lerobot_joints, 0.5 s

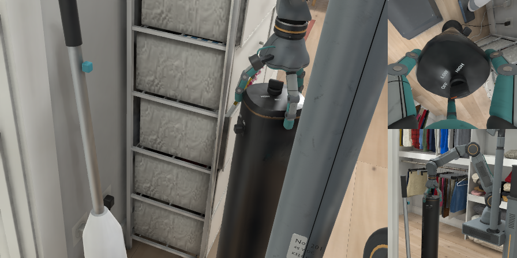R joints -36 20 102 -19 68 -17, 427 267 882, 0 0 -100, 82 57 0, 128, tips 0 -70 148, 63 38 147, -64 34 147. Torso joints 346. Camera -380 174 1313, 80 26 -54, 36 -93 8
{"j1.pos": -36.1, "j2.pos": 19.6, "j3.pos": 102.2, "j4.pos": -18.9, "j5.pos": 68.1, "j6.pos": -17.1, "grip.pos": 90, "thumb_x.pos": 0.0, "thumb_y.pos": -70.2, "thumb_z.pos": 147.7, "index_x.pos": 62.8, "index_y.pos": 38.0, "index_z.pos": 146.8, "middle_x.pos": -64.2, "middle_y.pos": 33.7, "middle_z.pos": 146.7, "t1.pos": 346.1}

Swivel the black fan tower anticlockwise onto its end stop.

{"j1.pos": -39.1, "j2.pos": 22.2, "j3.pos": 92.1, "j4.pos": -25.9, "j5.pos": 83.0, "j6.pos": -19.9, "grip.pos": 100, "thumb_x.pos": 0.0, "thumb_y.pos": -82.1, "thumb_z.pos": 146.7, "index_x.pos": 70.5, "index_y.pos": 41.0, "index_z.pos": 146.6, "middle_x.pos": -71.2, "middle_y.pos": 40.1, "middle_z.pos": 146.6, "t1.pos": 346.0}
